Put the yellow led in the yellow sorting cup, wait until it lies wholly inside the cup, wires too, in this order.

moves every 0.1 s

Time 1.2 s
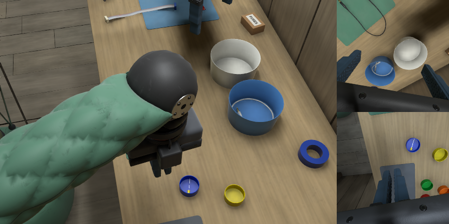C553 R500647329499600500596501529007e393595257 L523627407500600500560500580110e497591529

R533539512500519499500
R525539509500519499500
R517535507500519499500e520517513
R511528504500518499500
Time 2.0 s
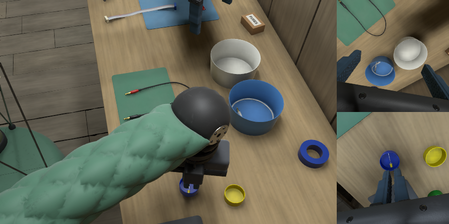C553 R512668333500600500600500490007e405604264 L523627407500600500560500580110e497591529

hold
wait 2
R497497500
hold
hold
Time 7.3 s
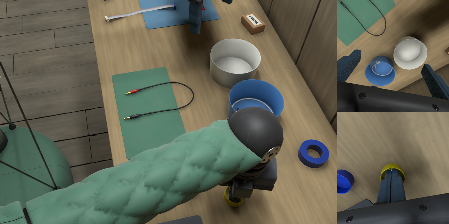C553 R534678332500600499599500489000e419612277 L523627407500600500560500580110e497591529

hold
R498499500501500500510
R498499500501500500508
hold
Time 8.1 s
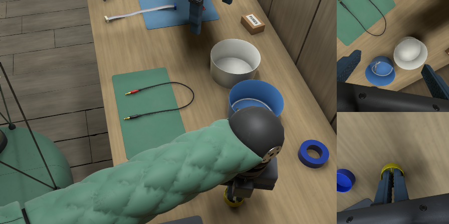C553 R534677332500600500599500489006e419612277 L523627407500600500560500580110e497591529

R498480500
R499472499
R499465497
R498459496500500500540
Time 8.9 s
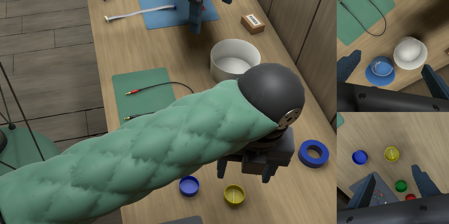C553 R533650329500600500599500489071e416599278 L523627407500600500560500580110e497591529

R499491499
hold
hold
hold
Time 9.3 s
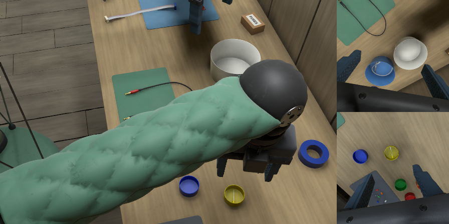C553 R533649329500600500599500489070e416598278 L523627407500600500560500580110e497591529

hold
hold
hold
hold
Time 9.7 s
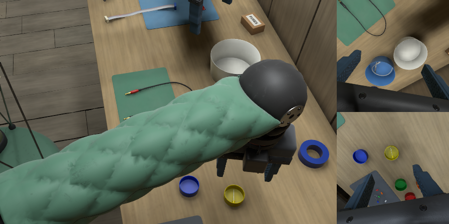C553 R533649329500600500599500489070e416598278 L523627407500600500560500580110e497591529

hold
hold
hold
hold
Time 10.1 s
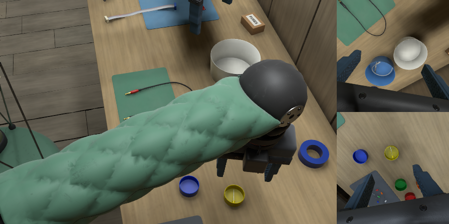C553 R533649329500600500599500489070e416598278 L523627407500600500560500580110e497591529

hold
hold
hold
hold
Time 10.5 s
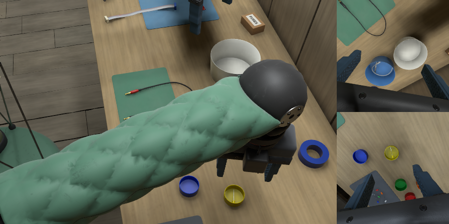C553 R533649329500600500599500489070e416598278 L523627407500600500560500580110e497591529

done
